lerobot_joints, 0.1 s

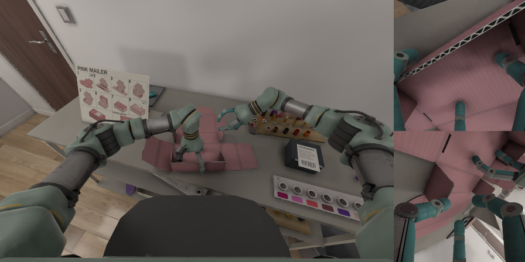R joints 73 36 -88 66 -69 70 81, 587 -120 96, -1 75 -66, -1 66 75, 40, tips 0 -23 144, 26 15 147, -26 15 147. L joints 65 16 -82 91 -142 109 128, 455 11 21, -10 -7 -99, 0 100 -7, 117, tips 0 65 147, 64 -34 145, -54 -30 147. Torso joints 384. Base. Head 0 49. Camera 99 -2 616, 66 0 -75, 0 -100 0
{"right_j1.pos": 73.4, "right_j2.pos": 36.0, "right_j3.pos": -88.2, "right_j4.pos": 65.5, "right_j5.pos": -69.0, "right_j6.pos": 70.0, "right_j7.pos": 80.6, "right_grip.pos": 28, "right_thumb_x.pos": 0.0, "right_thumb_y.pos": -23.0, "right_thumb_z.pos": 144.1, "right_index_x.pos": 26.2, "right_index_y.pos": 15.0, "right_index_z.pos": 147.1, "right_middle_x.pos": -26.3, "right_middle_y.pos": 15.2, "right_middle_z.pos": 146.9, "left_j1.pos": 65.2, "left_j2.pos": 15.6, "left_j3.pos": -81.6, "left_j4.pos": 90.7, "left_j5.pos": -142.2, "left_j6.pos": 108.6, "left_j7.pos": 127.8, "left_grip.pos": 83, "left_thumb_x.pos": 0.0, "left_thumb_y.pos": 65.2, "left_thumb_z.pos": 146.7, "left_index_x.pos": 64.2, "left_index_y.pos": -34.3, "left_index_z.pos": 144.9, "left_middle_x.pos": -54.4, "left_middle_y.pos": -29.7, "left_middle_z.pos": 147.1, "t1.pos": 383.8, "forward.pos": 0.0, "left.pos": 0.0, "turn_left.pos": 0.0, "pan.pos": 0.2, "tilt.pos": 48.8}

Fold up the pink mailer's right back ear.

{"right_j1.pos": 72.7, "right_j2.pos": 31.1, "right_j3.pos": -89.5, "right_j4.pos": 65.5, "right_j5.pos": -70.9, "right_j6.pos": 65.2, "right_j7.pos": 86.5, "right_grip.pos": 31, "right_thumb_x.pos": 0.0, "right_thumb_y.pos": -29.1, "right_thumb_z.pos": 146.2, "right_index_x.pos": 26.3, "right_index_y.pos": 15.1, "right_index_z.pos": 147.0, "right_middle_x.pos": -26.4, "right_middle_y.pos": 15.3, "right_middle_z.pos": 146.8, "left_j1.pos": 63.7, "left_j2.pos": 15.4, "left_j3.pos": -81.7, "left_j4.pos": 88.7, "left_j5.pos": -142.0, "left_j6.pos": 107.5, "left_j7.pos": 127.3, "left_grip.pos": 84, "left_thumb_x.pos": 0.0, "left_thumb_y.pos": 69.2, "left_thumb_z.pos": 146.7, "left_index_x.pos": 57.5, "left_index_y.pos": -33.1, "left_index_z.pos": 147.2, "left_middle_x.pos": -57.6, "left_middle_y.pos": -33.3, "left_middle_z.pos": 146.8, "t1.pos": 383.2, "forward.pos": 0.0, "left.pos": 0.0, "turn_left.pos": 0.0, "pan.pos": 0.2, "tilt.pos": 48.8}
